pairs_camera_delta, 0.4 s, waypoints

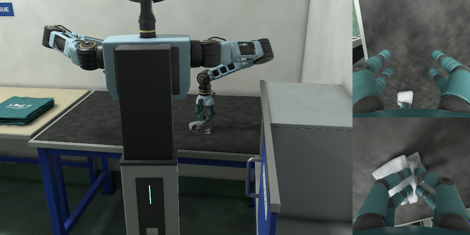R 143 11 1827, 2 93 37, 82 20 -54, 2, tips 18 -6 131, 19 12 131, -19 16 130, -19 -3 131. L -264 -121 1825, 3 93 38, 3 -38 93, 69, tips 19 43 131, 19 -43 131, -19 -43 131, -19 43 131. Base. Camera 1562, -2 -93 -38

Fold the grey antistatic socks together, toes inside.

R: position x=+8 y=-8 z=-7 grip=+23 thumb thumb_x=+1 thumb_y=-20 thumb_z=+0 index index_x=+0 index_y=+15 index_z=-1 middle middle_x=+0 middle_y=+11 middle_z=+0 ring ring_x=+0 ring_y=-22 ring_z=+0 | L: position x=+0 y=+0 z=+0 rotation rx=+0.0 ry=+0.0 rz=-0.1 grip=+1 thumb thumb_x=+0 thumb_y=+0 thumb_z=+0 index index_x=+0 index_y=+0 index_z=+0 middle middle_x=+0 middle_y=-1 middle_z=+0 ring ring_x=+0 ring_y=+0 ring_z=+0 | base forward=+0 left=+0 turn_left=+0.0
